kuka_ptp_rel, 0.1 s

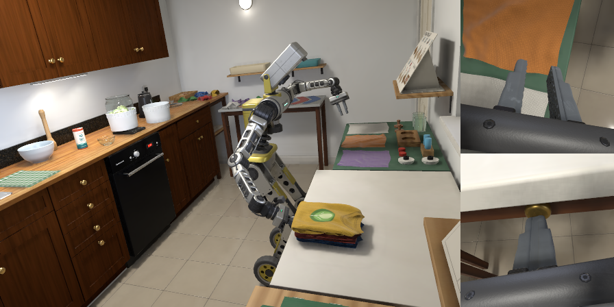R joints 152 135 -141 58 119 -56 -90, 301 -640 728, 85 13 -52, 15 -99 0, 0. L joints 97 92 -89 117 -79 73 108, 389 357 966, 31 -29 -90, -94 6 -34, 24. Torso joints 363. Base. Camera 605 -1890 1501, -40 86 -31, 92 38 -14

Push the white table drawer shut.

R: PTP_REL {A1 -1.18, A2 0.47, A3 1.01, A4 0.69, A5 0.17, A6 -0.30, A7 -0.20}
R: GRIP(0.2)
L: PTP_REL {A1 0.02, A2 0.17, A3 0.01, A4 0.08, A5 0.05, A6 -0.01, A7 -0.10}
